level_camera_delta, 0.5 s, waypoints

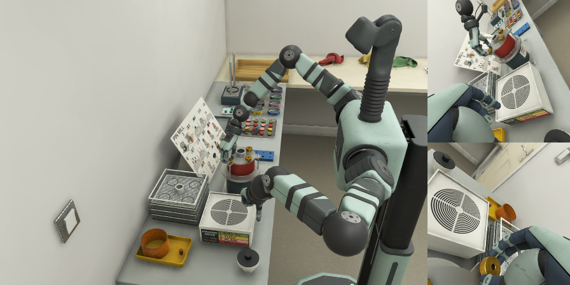R 19 902 1233, 0 100 1, -68 1 -73, 19, tips 11 22 104, 21 53 105, 5 53 105, -8 36 47. L 85 824 851, 0 100 0, 31 0 -95, 41, tips 13 -2 104, 12 -76 106, 5 -37 63, -8 -34 56. Base. Camera 1118, -3 55 84, 100 5 0

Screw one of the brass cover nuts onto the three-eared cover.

R500503501501622500485t506521494i498491497m500492497r500500500 L499500500500500500499t500500500i500501500m500500501r500500499 B500500500
